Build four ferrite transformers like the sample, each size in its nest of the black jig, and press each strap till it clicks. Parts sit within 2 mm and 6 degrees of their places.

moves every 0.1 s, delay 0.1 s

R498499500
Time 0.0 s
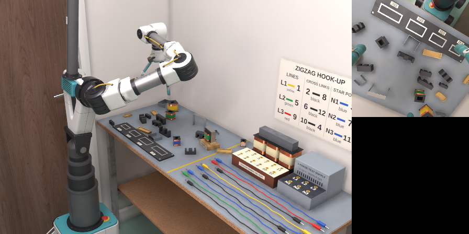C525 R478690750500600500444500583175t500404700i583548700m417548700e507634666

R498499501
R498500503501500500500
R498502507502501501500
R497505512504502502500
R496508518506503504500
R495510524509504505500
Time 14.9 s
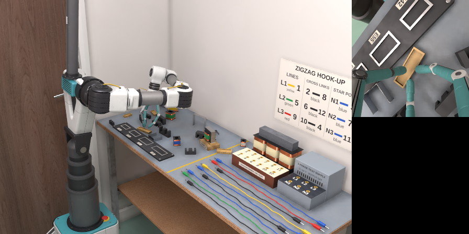C525 R459752769478594473560534572020t500485700i515508700m486508700e506684704

hold
hold
R499496500502501501500t500502500i497498499m503498499
R499494499504501502500t500506498i491495497m508495497
R499492499507501503500t500502499i497498499m503498499e507498483
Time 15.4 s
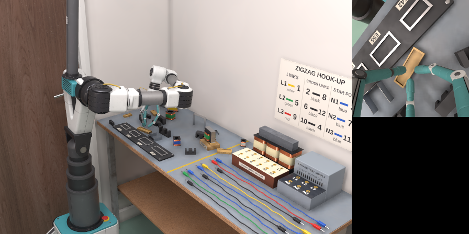C525 R459751769477594474560534572016t500485699i512507699m488507699e506684704

R499492498509501504500t500499501i502501501m499501501
R500491498511502504500t500498501
R501491496512502505500
R501494496513502505500
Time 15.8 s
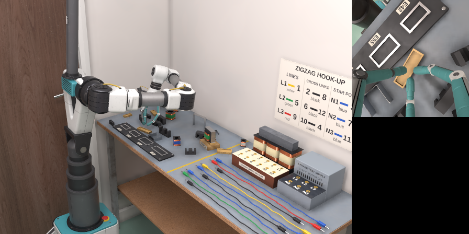C525 R459749769473595485560529575014t500486699i512506700m489507699e508683698

R501498496512502505500
R500503497510502504500
R500506498507501503500
hold
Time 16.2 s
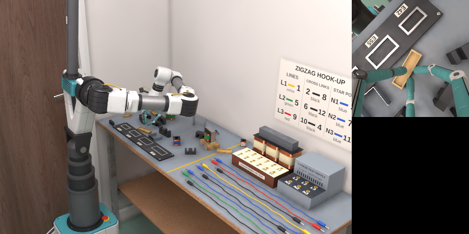C525 R459749768468595498560522577014t500486699i512507700m489507700e511686687

R499503500
hold
hold
hold
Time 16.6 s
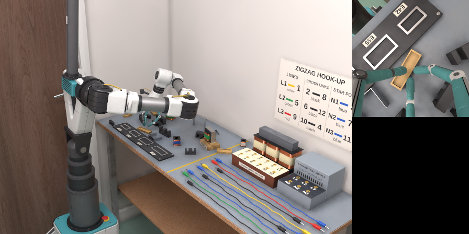C525 R460750768467594500560521577014t500486699i512507700m489507700e511688684

hold
R499506501
R500512502500500501500
R500517502
R500517502
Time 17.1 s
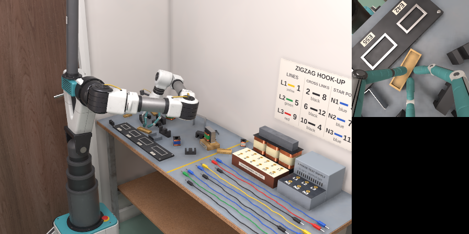C525 R460753769466594500560521577014t500486699i512507700m489507700e511689684

R499512501
hold
hold
hold
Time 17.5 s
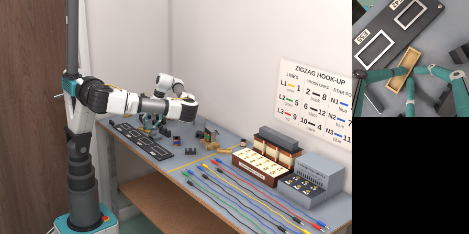C525 R460757769466594500560522577014t500486699i512507700m489507699e511691684

hold
Rt500503500i498499500m502499500
hold
Rt500503500i498499501m502499501
Rt500503500i498499501m502499501
Rt500504499i497499500m502498500
Rt500504499i496498499m503498499
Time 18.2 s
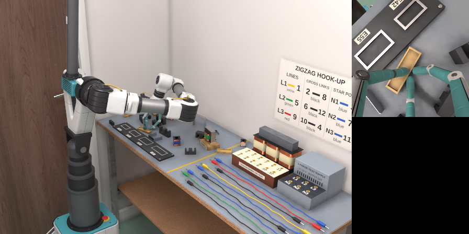C525 R460757769466594500560522577008t500490699i510505700m491505700e511691684

Rt500504499m504497499
Ri496497499
Rm504496499
Ri496496498m504495498
Rm503495498
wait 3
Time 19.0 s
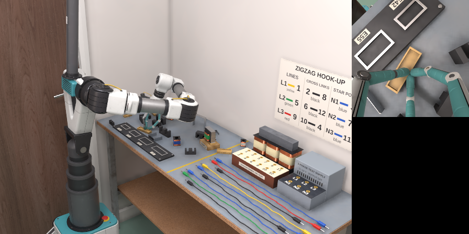C525 R460756769466594500560522577002t500491699i505503699m494504700e511691684

R499499500
R503498500
R508496500
R511497500
R511500500
R507501500i500500501
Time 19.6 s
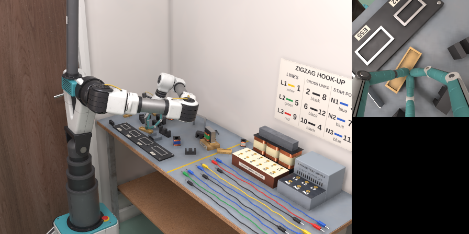C525 R463756769466594500560522577001t500491699i505503699m494503700e511691683

hold
hold
hold
Ri500500499
Ri501500499
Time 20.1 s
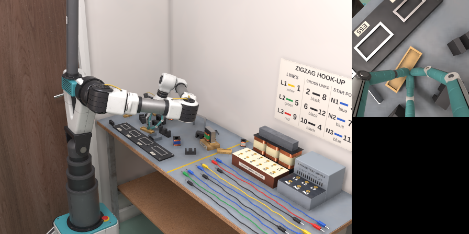C525 R464756769466594500560522577002t500491699i506503700m494503699e511691683

Rt500502500i501500500m501498500
R499499500t500499500i500500501m499500500
R499498500i500500501
Rt500499500i501501500m498501500
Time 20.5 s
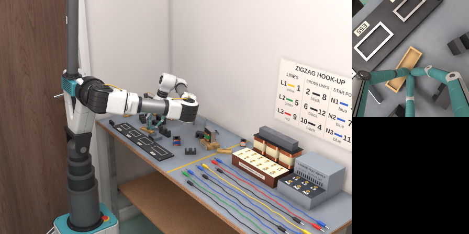C525 R464756769466594500560522577003t500490700i507504700m494503700e511691683

R499493500500500499500t500498500i502501500m498501500
R498487500500500498500t500497500i503502500m497501500
R498483501500500495500t500492500i509505500m492504500
R496484500500500491500t500487500i512507500m488507500
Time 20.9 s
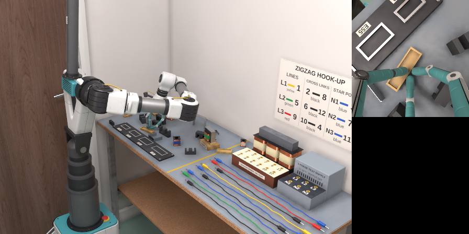C525 R464754769467594500560521577010t500487700i509506700m491505700e511690683

R495486500500500487500t500484500i514508499m486509500
R494488499500500485500t500486500i513507499m487508500
R492490499500500483500t500493500
R491494497500500482500
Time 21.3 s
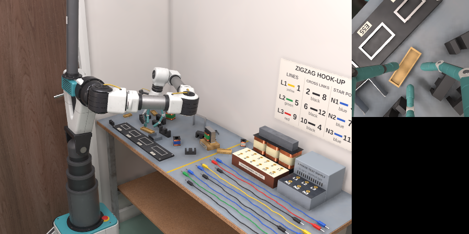C525 R464750769481598500562512577049t500468700i526515699m474515700e512684686

R491498496500500484500
R493504497500500487500
R495506498
R497504499500500496500
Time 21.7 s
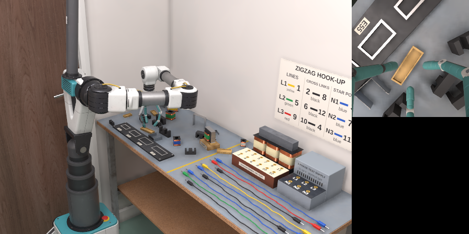C525 R463750768498600500563501577053t500467700i529516699m472516700e511679691

hold
R499500500
hold
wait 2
R498504499500503500500
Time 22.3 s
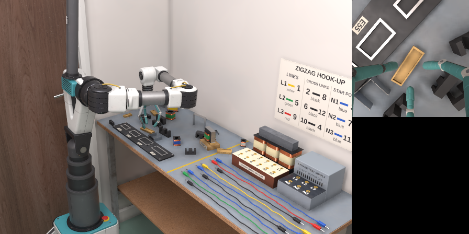C525 R463751767500600500564500577053t500467700i529516699m472516700e511679693

R497510499500505500500
R497515499500505500500
R497516499
R498512499
